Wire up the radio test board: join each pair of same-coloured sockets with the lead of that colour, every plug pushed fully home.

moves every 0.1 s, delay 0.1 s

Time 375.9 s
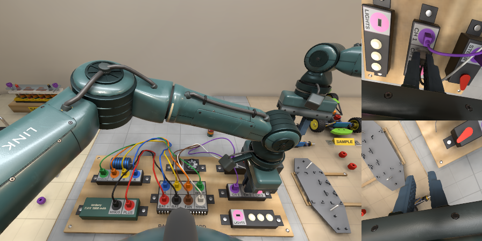C543 R575594330493597475404500529021e617525281 L544613304500600500502500600008e471539306 E500543

hold
hold
L499504500
L499500500
L499499500
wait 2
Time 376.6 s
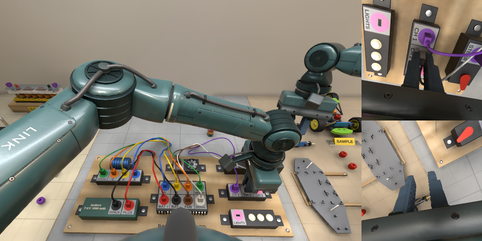C543 R575594330493597475404500529021e616525281 L544613304500600500503500600008e471539306 E500543

hold
L499499500500500501510
L499499500500500501508
hold
hold
R500500499500499500500 L500497500
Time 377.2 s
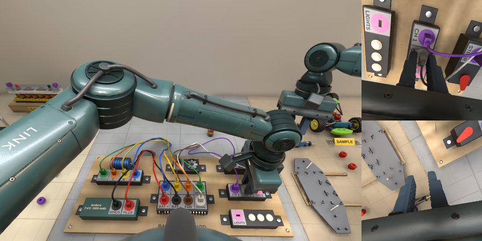C543 R575594330493597475404500529021e617525281 L544613304499600500503500600016e471539306 E500543

R502496491502493500500 L500485500500499500500
R503490483505486501500 L498472501499496501500e497481500
R503487479506483501500e514496478 L490466503499485504500e495477501
R503488478506483501500 L479466506498473508500e491481502
R503488479506482500500 L466471511496469509500e481483505
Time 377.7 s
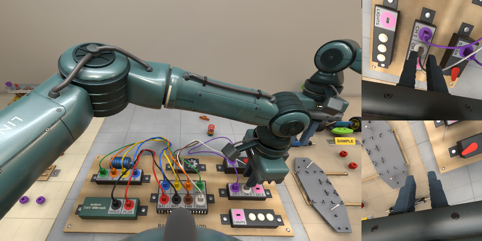C543 R576590324496598480401498512021e621524275 L542602305497600499492500600016e469532306 E500543

R503488479505482500500 L458476513495470509510e471484506
R502487479505483501500 L455478514494472508500e467486506
R502487479505483501500 L454479515494474507500
R502488479505483501500 L454480515495475507500
R502488479506483500500 L454480515494475507500
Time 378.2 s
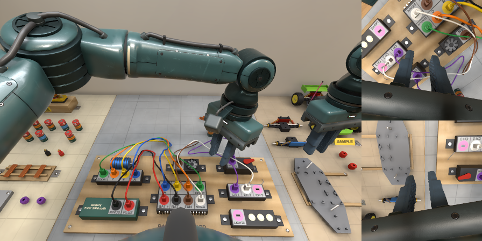C543 R578583312500600491403498478021e628525262 L520589312485598485440503580026e454524309 E500543

R502489480505484500500 L454481515493474506500
R502490483504486501500 L454484515493472505500e461494498
R501494490502491500500 L454488515492471504500e460496496
L455491515491470503500e459501494
L454495516489468501500e458504492
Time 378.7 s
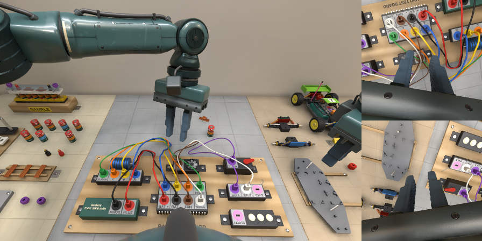C543 R578578303500600500412500452021e632530251 L495579321489593465408503539026e432521309 E500543

L454497516489467500500e457508490
L455498516489467500500e459511488
L457499517489467499500e463511487
L458500517489468499500e468509487
L461499516490470500500e472507486
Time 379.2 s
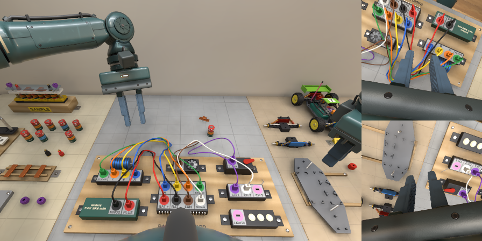C543 R578578303501600500412500452021e632529251 L472577329513585449402505482026e409525303 E500543

L469499513492477500500e480506489
L478499509495484500500e487504493
L489500505497492500500e494501496
L497500502
L500500500500500500500
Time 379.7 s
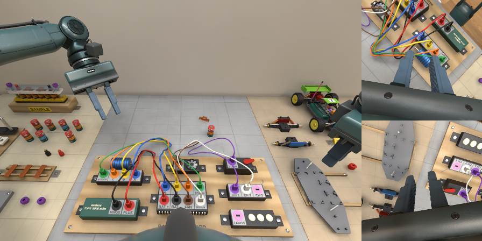C543 R579578303501600500412500452021e632529251 L455577336538576448420500441026e399528298 E500543

hold
L500500500
B500499500
B500496500
B500493500
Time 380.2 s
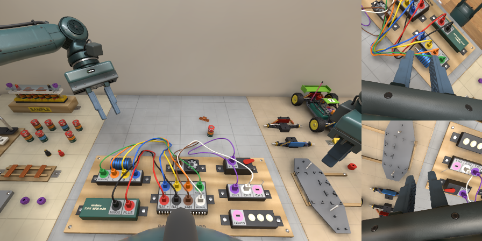C543 R579578303501600500412500452021e632529251 L455577336538576448420500441026e399528298 E500543

B500491500
B500489500
B499487500
B499484500
B500481500
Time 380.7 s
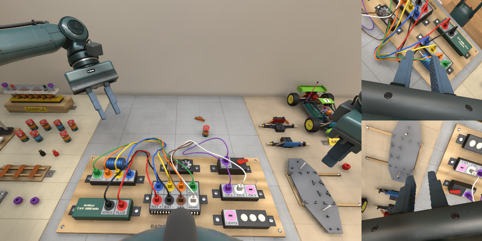C543 R579578303501600500412500452021e632529251 L455577336538576448420500441026e399528298 E500543

B500479500
B499478499
B499476499
B500474500
B500471500
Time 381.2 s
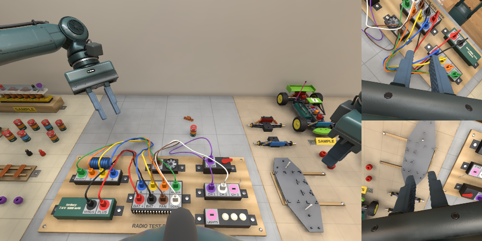C543 R579578303501600500412500452021e632529251 L455577336538576448420500441026e399528298 E500543

B499469500
B499468500
B499467500
B499466499
B499465499
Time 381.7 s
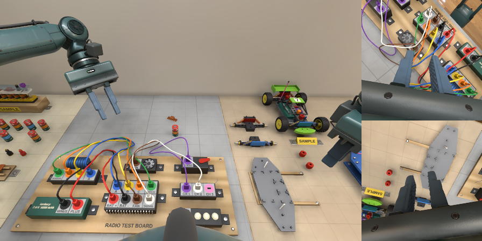C543 R579578303501600500412500452021e632529251 L455577336538576448420500441026e399528298 E500543

B499463500
B499462500
B499462500
B499462499
B499461499
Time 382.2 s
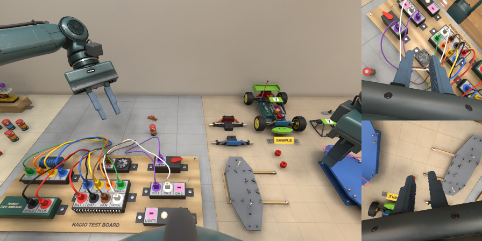C543 R578578303500600500412500452021e632529251 L455577336538576448420500441026e399528298 E500543

B499460500
B500461500
B500461500
B499461499
B499461499
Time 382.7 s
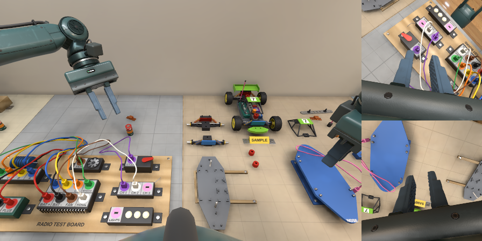C543 R579578303501600500412500452021e632529251 L455577336538576448420500441026e399528298 E500543

B499462500
B499462500
B499463500
B499465500
B499466500
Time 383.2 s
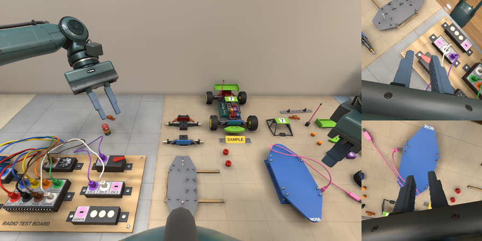C543 R578579303500600500412500452021e631529251 L455577336538576448420500441026e399528298 E500543

R500500500 B499467499
B499469499
B499471500
B500472500
B500474500
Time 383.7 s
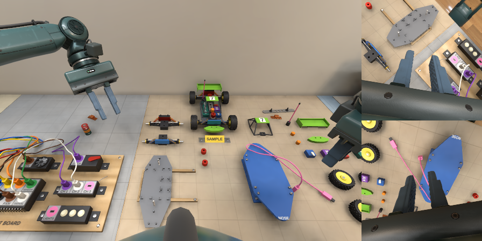C543 R579579303500600500412500452021e632529251 L455577336538576448420500441026e399528298 E500543

B499476500
B499478500
B500480499
B500482499
B500485500
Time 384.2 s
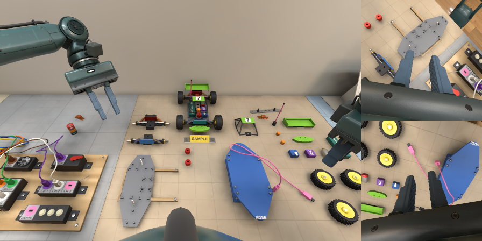C543 R579578303501600500412500452021e633530251 L455577336538576448420500441026e400528298 E500543

B499487500
B499490500
B500492500
B500494500
hold
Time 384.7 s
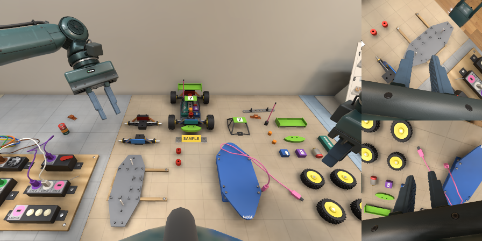C543 R579579303500600500412500452021e632530251 L455577336538576448420500441026e399528298 E500543

hold
hold
hold
hold
R500515500500498500500 L499500500
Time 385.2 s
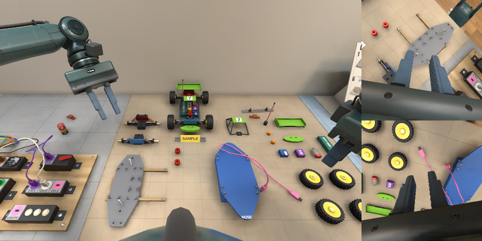C543 R579578303501600500412500452021e632529251 L455577336538576448420500441026e399528298 E500543

R500532500500496500500 L498500499500499500500
R501544500500494500500 L498500499
R501549499500493500500
R501550499500493500500
R501547500500494501500
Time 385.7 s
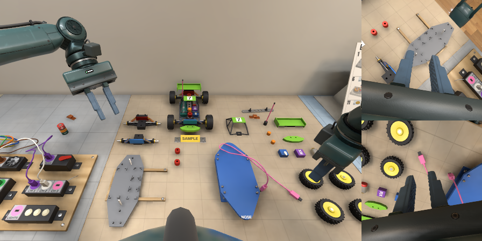C543 R579596303501600500416500445021e632533251 L455577336539576448420500440026e398528297 E500543

R501538500501495501500
R500526500501497500500
R500514500500498500500
R500504500
hold
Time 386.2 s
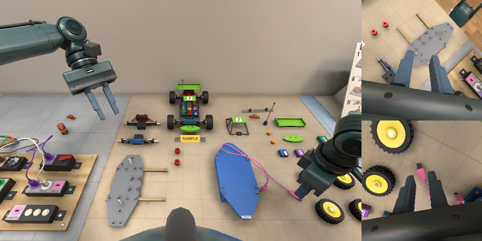C543 R579614302500600500421500439021e631537254 L455577336538576448420500440026e398528297 E500543

hold
hold
R503509497500498500500
R506517495500496500500
R505518496500497500500
R502514498500498500500
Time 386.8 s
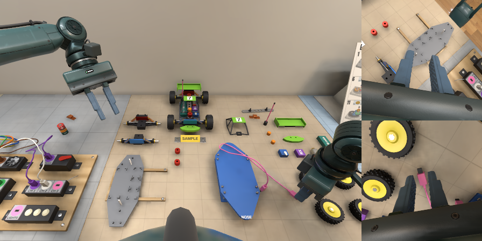C543 R580618301500600500423500436021e632538253 L455577336538576448420500440026e398528297 E500543

R501509500
Re500503500
R500501500
hold
hold
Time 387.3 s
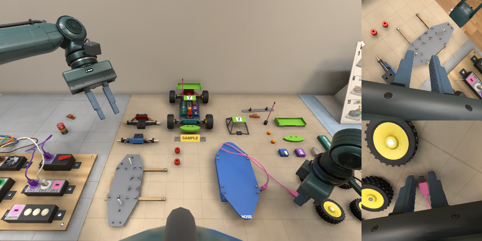C543 R581622301500600500424500435021e631538254 L455576336538576448420500440026e398528297 E500543

R500500500500500500479
hold
hold
hold
hold
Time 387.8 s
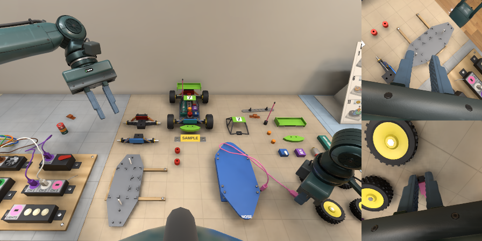C543 R581621301500600500424500435012e631538254 L455576336538576448420500440026e398528297 E500543

hold
hold
hold
R499500499
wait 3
R500485500
R500468501
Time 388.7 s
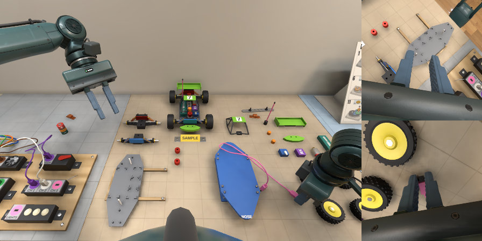C543 R581621301500600499424500435012e631538254 L455576336538576448420500440026e398528297 E500543

R496452506
R492443511
R488440517501500500500
R485439522502500501500
R482439525504500504500
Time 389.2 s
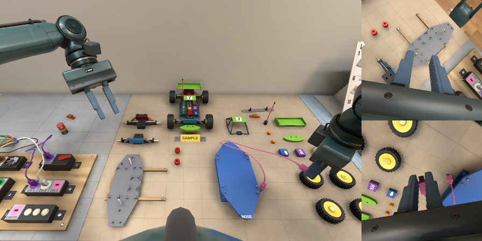C543 R578596305500600501424500435012e631534253 L455576336538576448420500440026e398528297 E500543

R481439527507500506500
R481439526510501508500e494480510
R482439524513501510500e496481503
R485435519516501512500
R490434511518501514500
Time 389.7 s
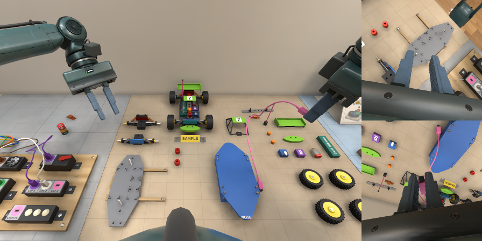C543 R567559320486597519423502436012e628524260 L455577336538576448420500440026e398528297 E500543

R497432503519501515500
R502433496518501515500
R504432492517502514500
R505432490515502513500e503496485
R504433493513501512500e499489493
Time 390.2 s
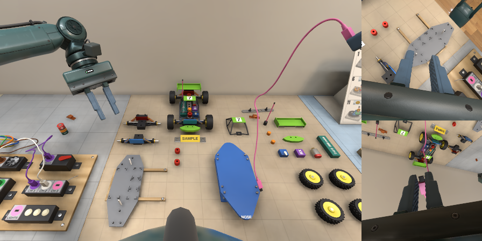C543 R567525320465580548421502438012e630523252 L455577336538576448420500440026e398528297 E500543

R501432497511501510500
R495433501507501506500
R489437505504501503500
R483447509e478462519
R479461512
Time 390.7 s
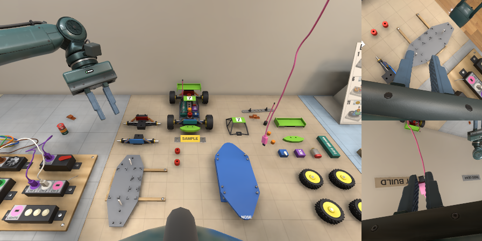C543 R565485319454565561420500440012e626511256 L455577336538576448420500440026e398528297 E500543

R473479515
R468494518500500501500
R463501521
R459501522e480485517
R453501525e474481519
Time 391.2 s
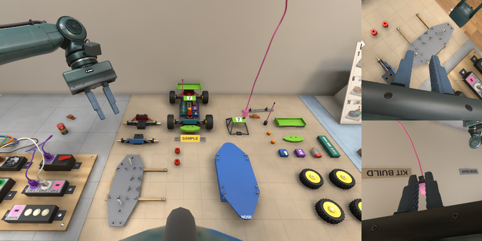C543 R548477328454565561420500440012e614498265 L455576336538576448420500440026e398528297 E500543

R448501527
R445501529
R447500529
R451501526e461486519
R456500523
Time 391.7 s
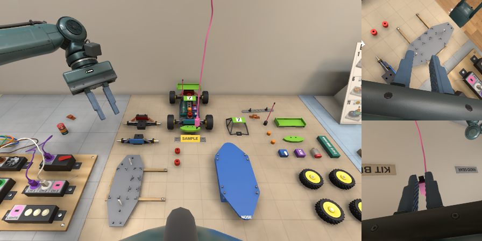C543 R519477344454565561420499440012e596489278 L455577336538576448420500440026e398528297 E500543

R462500520
R467501518
R472500515501500500500
R478499511
R484500508
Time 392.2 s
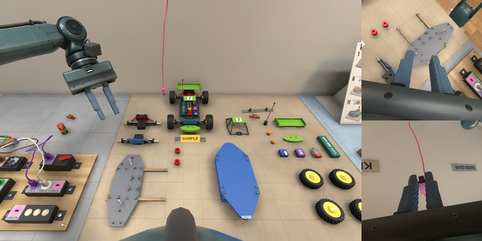C543 R500477354454565561420500440012e577485286 L455577336538576448420500440026e398528297 E500543

R488500506
R494500504
hold
hold
hold
